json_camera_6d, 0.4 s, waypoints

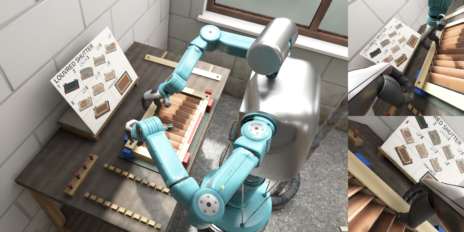R -105 -31 1299, -5 65 75, -92 -32 21, 32, tips 15 24 124, 21 70 125, 4 71 125. L -142 95 1046, -7 65 76, 62 62 -48, 13, tips 15 -33 124, 21 -60 125, 4 -61 125. Base. Camera 1040, 7 -65 -76
{"right": {"position": [-0.105, -0.031, 1.299], "rotation": [-0.378, 0.687, -0.621, -0.924, -0.318, 0.211], "gripper": 0.032, "thumb": [0.015, 0.024, 0.124], "index": [0.021, 0.070, 0.125], "middle": [0.004, 0.071, 0.125]}, "left": {"position": [-0.142, 0.095, 1.046], "rotation": [0.780, -0.437, 0.448, 0.622, 0.621, -0.477], "gripper": 0.013, "thumb": [0.015, -0.033, 0.124], "index": [0.021, -0.060, 0.125], "middle": [0.004, -0.061, 0.125]}, "base": [0.000, 0.000, 0.000]}

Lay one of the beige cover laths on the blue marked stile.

{"right": {"position": [-0.108, -0.025, 1.307], "rotation": [-0.378, 0.687, -0.620, -0.924, -0.318, 0.211], "gripper": 0.017, "thumb": [0.018, 0.053, 0.114], "index": [0.021, 0.051, 0.119], "middle": [0.005, 0.062, 0.122]}, "left": {"position": [-0.142, 0.095, 1.046], "rotation": [0.780, -0.437, 0.448, 0.622, 0.621, -0.477], "gripper": 0.012, "thumb": [0.015, -0.034, 0.124], "index": [0.021, -0.060, 0.125], "middle": [0.004, -0.061, 0.125]}, "base": [0.000, 0.000, 0.000]}
